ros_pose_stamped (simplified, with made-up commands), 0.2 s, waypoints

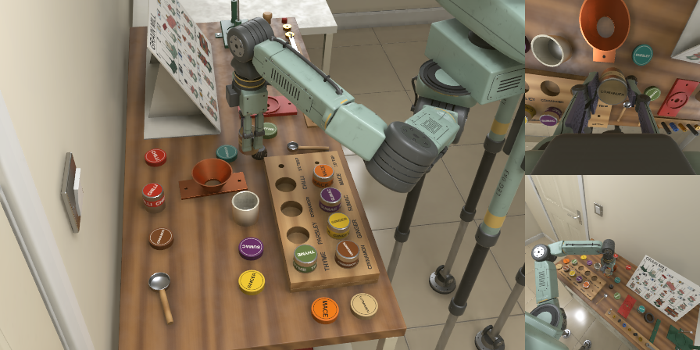R 631 -132 977, 0 -6 -100, -9 -99 6, 44. Base. Camera 999 794 1817, -29 -66 -70, -92 39 1
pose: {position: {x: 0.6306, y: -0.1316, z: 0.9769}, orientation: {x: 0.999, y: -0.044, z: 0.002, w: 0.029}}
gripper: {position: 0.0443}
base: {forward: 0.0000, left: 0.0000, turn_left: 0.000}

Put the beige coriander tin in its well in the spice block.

pose: {position: {x: 0.6100, y: -0.0819, z: 0.9834}, orientation: {x: 0.998, y: -0.044, z: -0.002, w: 0.041}}
gripper: {position: 0.0353}
